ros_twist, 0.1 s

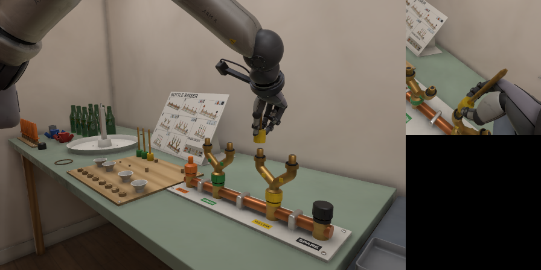R 505 -435 203, 2 30 -95, 100 0 2, 19, tips 13 23 104, 20 55 105, 5 55 105, -8 36 47. Base. Camera -16 -775 318, 69 70 -20, 71 -71 -1

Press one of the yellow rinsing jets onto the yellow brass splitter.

twist: {linear: {x: 0.000, y: 0.000, z: 0.000}, angular: {x: 0.00, y: 0.00, z: 0.00}}
gripper: {position: 0.004}
thumb: {thumb_x: 0.000, thumb_y: 0.000, thumb_z: 0.000}
index: {index_x: 0.000, index_y: 0.000, index_z: 0.000}
middle: {middle_x: 0.000, middle_y: 0.000, middle_z: 0.000}
ring: {ring_x: 0.000, ring_y: 0.000, ring_z: 0.000}
cmd_vel: {linear: {x: 0.000, y: 0.000}, angular: {z: 0.00}}
